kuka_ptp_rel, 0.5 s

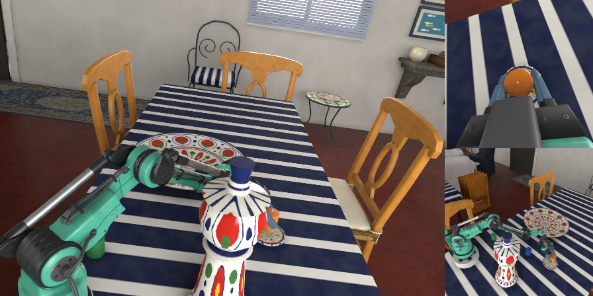R joints 35 66 121 -41 69 67, 359 -389 58, -6 -71 -71, -100 8 0, 39. Camera -375 -211 598, 90 -3 -44, 4 -99 13

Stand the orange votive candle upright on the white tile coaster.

PTP_REL {A1 0.09, A2 1.48, A3 -0.02, A4 -0.02, A5 0.23, A6 0.14}
GRIP(0.2)
